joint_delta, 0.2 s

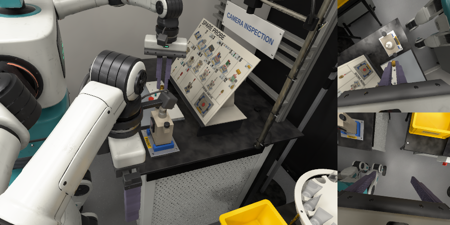R joints 108 97 -80 143 -68 109 -131, 230 -349 224, 0 0 -100, 0 -100 0, 128. L joints 101 13 -88 88 101 -95 -36, 443 9 213, 0 0 -100, -93 36 0, 14. Torso joints 358. Base. Camera 179 -633 653, 33 70 -63, 93 -35 9

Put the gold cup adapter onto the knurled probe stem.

R500501500500500500499500 L536449521450531471615493 B500500500
